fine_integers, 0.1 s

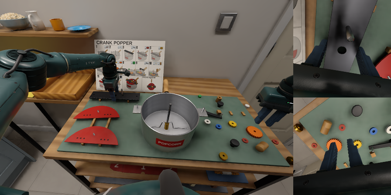R 440 -346 976, 0 0 -100, 21 98 0, 22. L 611 273 874, 1 -1 -100, -100 -9 -1, 60. Base. Head 9 41. Camera 113 13 1312, 75 12 -65, 16 -99 0
44004,-34588,97639,-3259,-31199,35,2188,61115,27313,87414,23183,-21141,218,5973,0,0,0,1591,7079

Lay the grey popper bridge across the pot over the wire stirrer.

44006,-34592,97638,-3270,-31205,28,2188,61032,27197,90214,23189,-21143,222,4975,0,-16,4,1591,7079
